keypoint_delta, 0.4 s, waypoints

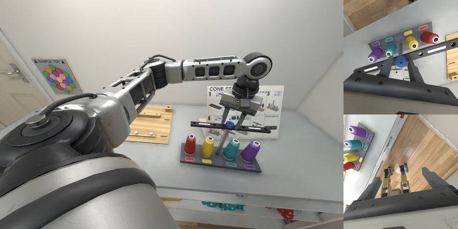R 353 160 15, 0 100 0, 65 0 -76, 110. L 226 297 327, 0 100 -1, -78 0 63, 40. Base. Head 49 38. Camera 524, 0 62 79, 100 0 0

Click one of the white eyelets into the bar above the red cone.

L499500501491500482511500517 B500500500
